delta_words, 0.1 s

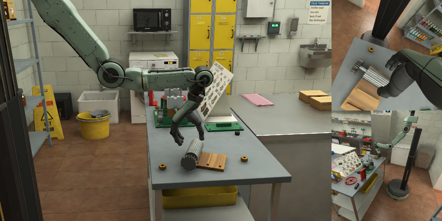R 99 515 1105, 33 94 -9, -90 34 26, 74, tips 19 10 149, 27 103 150, 5 103 150, -17 103 145. Base. Camera 1460, 0 33 94, 100 0 0

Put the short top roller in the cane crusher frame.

R right 7 down 29 near 9 tipaway 0t500500500i500500500m500501500r500500500 B500500500
